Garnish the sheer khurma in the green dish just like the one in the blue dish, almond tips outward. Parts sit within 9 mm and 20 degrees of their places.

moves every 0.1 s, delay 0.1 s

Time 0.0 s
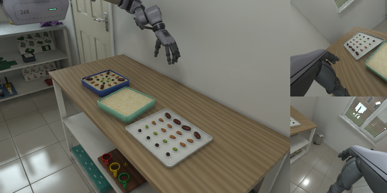C530 R367576387500600500561500420096t515488623i526605624m505606625r484606622l460602603e283491435 L527595520500600500440500580096t515512623i526395624m505394625r484394622l460398603e486547618

hold
Rm500498500
Rm500481499r501490501l500498501
Rm500456485r504458494l505476507
Rm500446462r505437467l511447495
Ri500499500m500461457r503451447l512441467
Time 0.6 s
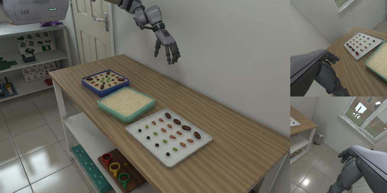C530 R367576387500600500561500420091t515488623i526605624m505582622r486588622l462594607e283491435 L527595520500600500440500580096t515512623i526395624m505394625r484394622l460398603e486547618

Rm500484471r501480455l507464454
Rm500496488l501492467
Ri500501500m500499494r500501493l499502486
Rm500500495l500501494
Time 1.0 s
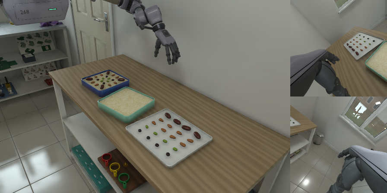C530 R367576387500600500561500420071t515488623i526604625m505544579r489540568l473537566e283491435 L527595520500600500440500580096t515512623i526395624m505394625r484394622l460398603e486547618

R500497500m500500497r500500499 L500497500e500497500
R500490500e500490500 L500490500e500490500
R500482500e500482500 L500482500e500482500
R500479500e500478500 L500479500e499479500
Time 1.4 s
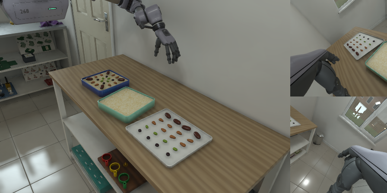C530 R367575387500600500561500420072t515488623i526605625m505543574r489540566l473538560e283490435 L527594520500600500440500580096t515512623i526395624m505394625r484394622l460398603e486545618

R500481500e500480500 L500481500e499481500
R500488500e500488500 L500488500e500488500
Re500495500 Le500496500
hold
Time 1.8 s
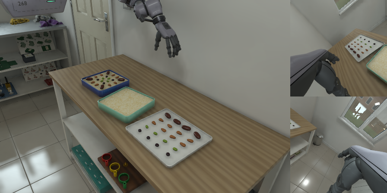C530 R367567387500600500561500420071t515488623i526605625m505543574r489540566l473538560e283482435 L527586520500600500440500580096t515512623i526395624m505394625r484394622l460398603e486537618

L500500500
R500500500
hold
B500499503
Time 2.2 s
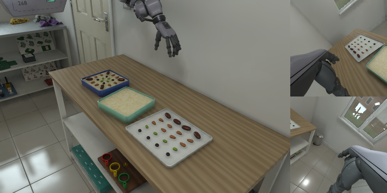C530 R367567387500600500561500420071t515488623i526605625m505543574r489540566l473538560e283482435 L527586520500600500440500580096t515512623i526395624m505394625r484394622l460398603e486537618

B499495512
B497489524
B495483538
B494478550
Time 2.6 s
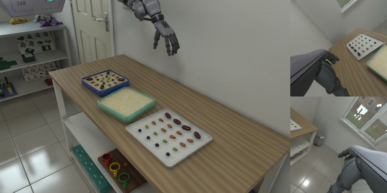C530 R372567386500600500564500423071t515488623i526605625m505543574r489540566l473538560e285482431 L525586526500600500436500577096t515512623i526395624m505394625r484394622l460398603e482537621

B493474561
B493471567
B492468574
B492466578
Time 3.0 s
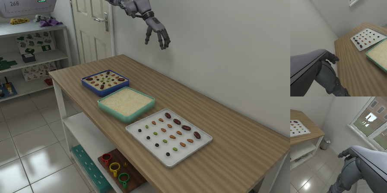C530 R389567384500600500577500436071t515488623i526605625m505543574r489540566l473538560e295482415 L516586549500600500423500564096t515512623i526395624m505394625r484394622l460398603e458537633

B492465579
B492466578
B492467575
B493470570
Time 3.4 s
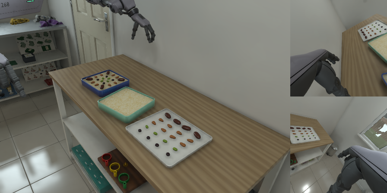C530 R411567386500600500589500455071t515488623i526605625m505543574r489540566l473538560e313482394 L497586575500600500411500545096t515512623i526395624m505394625r484394622l460398603e421537644

B493472563
B494477554
B495482542
B497488529
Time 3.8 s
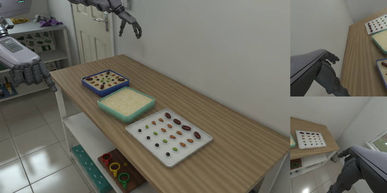C530 R427567391500600500596500471071t515488623i526605625m505543574r489540566l473538560e330482381 L479586592500600500404500529096t515512623i526395624m505394625r484394622l460398603e391537647

B498493516
B499498507
B500499510
B500499520
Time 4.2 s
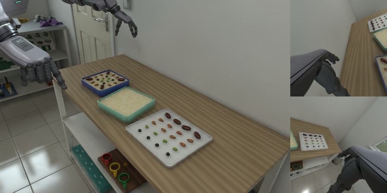C530 R432567393500600500597500476071t515488623i526605625m505543574r489540566l473538560e336482378 L475586596500600500403500525096t515512623i526395624m505394625r484394622l460398603e381537647

B499498532
B499497542
B499496552
B499495561
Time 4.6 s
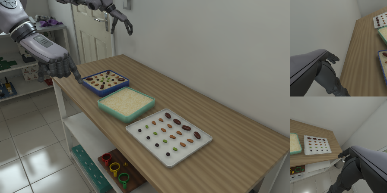C530 R443567402500600500599500485071t515488623i526605625m505543574r489540566l473538560e347482377 L466586608500600500401500515096t515512623i526395624m505394625r484394622l460398603e370537649

B498494568
B498494573
B498494579
B498494583
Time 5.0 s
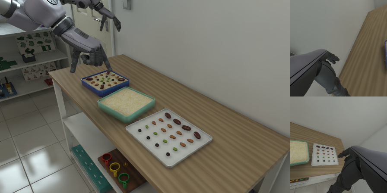C530 R463567423500600500600500505071t515488623i526605625m505543574r489540566l473538560e372482380 L444586629500600500400500495096t515512623i526395624m505394625r484394622l460398603e344537651

B498493584
B498493582
B499493583
B499494580
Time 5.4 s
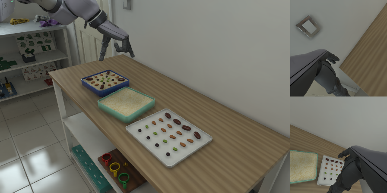C530 R480567453500600500596500529071t515488623i526605625m505543574r489540566l473538560e402482389 L412586649500600500404500471096t515512623i526395624m505394625r484394622l460398603e310537646

B499495573
B498495568
B498495562
B499496555
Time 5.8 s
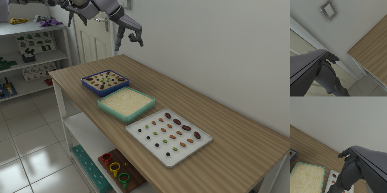C530 R489567482500600500588500548071t515488623i526605625m505543574r489540566l473538560e427482404 L382586660500600500412500452096t515512623i526395624m505394625r484394622l460398603e282537635

B499497544
B499497534
B499498523
B500499512
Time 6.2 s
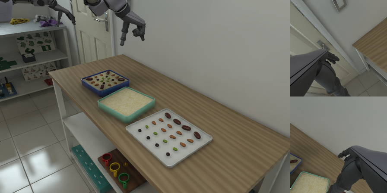C530 R491567499500600500581500559071t515488623i526605625m505543574r489540566l473538560e441482416 L363586663500600500419500442096t515512623i526395624m505394625r484394622l460398603e265537625

hold
hold
hold
hold
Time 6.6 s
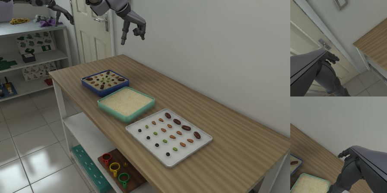C530 R492567501500600500580500559071t515488623i526605625m505543574r489540566l473538560e443482418 L362586663500600500420500441096t515512623i526395624m505394625r484394622l460398603e263537623

hold
R501500499
R505498497500501499500
R511495493501503497500
R518492487501505494500
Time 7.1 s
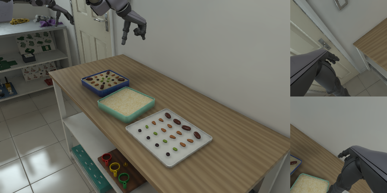C530 R493567500501600500581499559071t515488623i526605625m505543574r489540566l473538560e443483417 L361586663500600500420500441096t515512623i526395624m505394625r484394622l460398603e263537623

R524490481501507493500
R529489476501508492500
R532489471501510491500
R533492466501512492500
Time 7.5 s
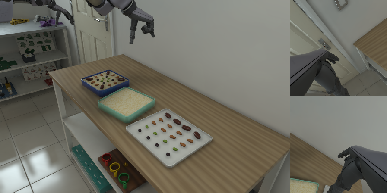C530 R504562492511599501586490550071t515488623i526605625m505543574r489540566l473538560e440491410 L362586663500600500420500441096t515512623i526395624m505394625r484394622l460398603e263537623

R531496463501514493500
R527501463501515495500
R523507464501515497500
R518514468501514499500e489566501
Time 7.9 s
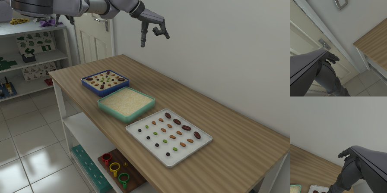C530 R516561477519598500593482532071t515488623i526605625m505543574r489540566l473538560e435511403 L361586663500600500420500441096t515512623i526395624m505394625r484394622l460398603e263537623

R513520474500513502500e489568510
R507525481500511504500e493564517 Le500502499
R503526489500509506500
R500527496501508507500
